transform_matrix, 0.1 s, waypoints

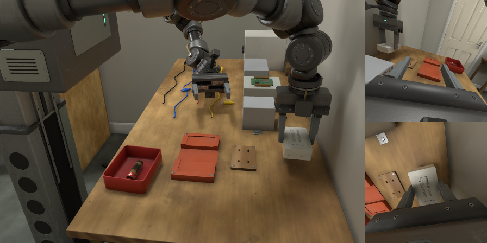R 645 -90 918, 0 0 -100, 100 -3 0, 57. L 432 67 953, 17 -98 0, -98 -17 0, 80. Base. Camera 511 -753 1308, -18 86 -47, 98 18 -4
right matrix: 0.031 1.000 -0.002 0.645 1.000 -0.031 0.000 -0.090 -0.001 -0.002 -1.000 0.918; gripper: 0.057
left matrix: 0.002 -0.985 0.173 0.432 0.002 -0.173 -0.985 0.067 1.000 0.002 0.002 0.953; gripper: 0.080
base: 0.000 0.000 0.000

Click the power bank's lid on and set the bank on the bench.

right matrix: 0.020 1.000 0.005 0.652 1.000 -0.020 -0.002 -0.093 -0.002 0.005 -1.000 0.878; gripper: 0.047
left matrix: 0.002 -0.985 0.173 0.432 0.006 -0.173 -0.985 0.066 1.000 0.003 0.006 0.953
base: -0.001 0.000 0.000
